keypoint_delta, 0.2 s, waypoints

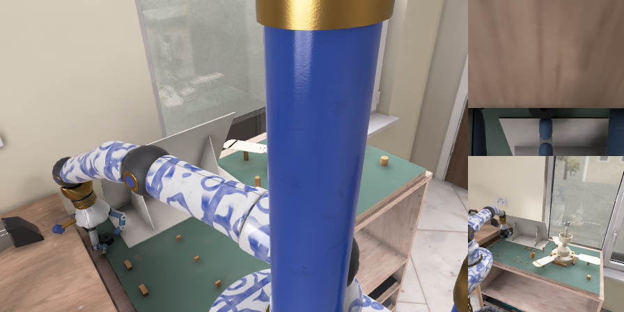R -417 704 739, 10 99 7, -11 -6 99, 47, tips 0 -32 133, 27 15 133, -27 15 133. Base. Camera 733, -4 52 85, 100 8 0

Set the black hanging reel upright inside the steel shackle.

R500501500500501495499500504t500500500i500500500m500500500
